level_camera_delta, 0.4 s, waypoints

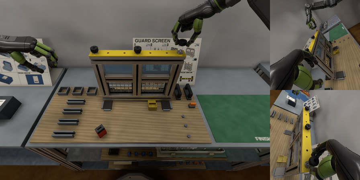R 189 243 463, -1 100 0, -88 0 47, 26, tips 15 27 124, 23 68 125, 6 68 125, -10 43 56, -22 42 51. L -321 284 363, 33 94 12, -88 35 -32, 43, tips 15 -18 125, 23 -76 125, 6 -75 125, -10 -41 66, -22 -39 60. Base. Head 0 49. Camera 626, 0 75 66, 100 0 0

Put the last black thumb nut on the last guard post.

R502511503500500499485t501510498i499495499m500496499r500500500l501499501 L500500500500499500501t500500500m500500500r500500499l500500500 B501500500
